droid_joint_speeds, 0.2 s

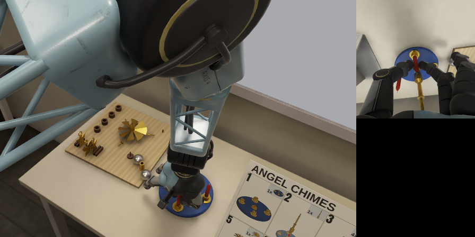R joints 65 55 21 112 -49 12 -65, 502 -433 79, 17 0 -99, 50 86 8, 11, tips 0 -17 175, 30 96 176, 0 17 177, -30 98 175. Torso joints 638. Camera 24 -406 852, 72 1 -70, 10 -99 9

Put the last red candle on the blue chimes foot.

[0.13, -0.20, 0.19, 0.08, 0.12, 0.18, -0.03, 0.82, 0.000, -0.040, 0.003, 0.000, 0.074, -0.041, 0.000, 0.028, 0.003, 0.000, 0.071, -0.043, 0.000]
